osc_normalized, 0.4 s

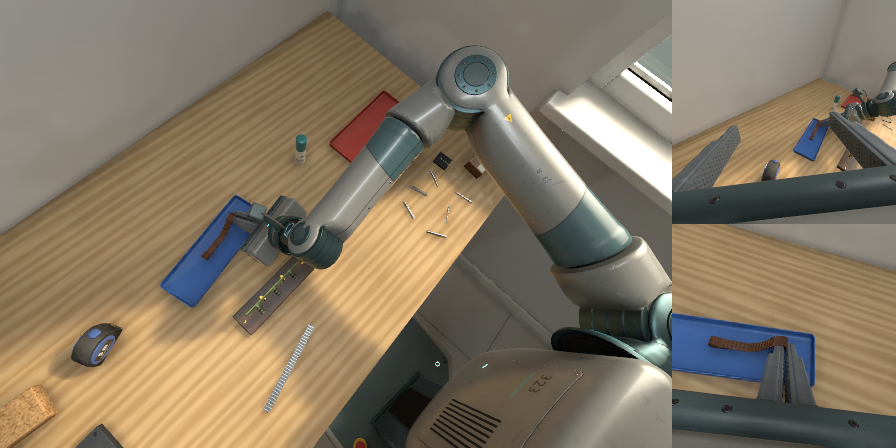R 641 99 31, 67 23 -71, 32 -95 0, 4. L 519 514 291, 65 -69 -31, -63 -72 29, 128. Camera 395 148 705, 15 -30 -94, -63 -76 14

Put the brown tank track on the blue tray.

[0.010, -0.030, -0.016, 0.000, 0.000, 0.000, 1.00, 0.000, 0.000, 0.000, 0.000, 0.000, 0.000, -1.00]
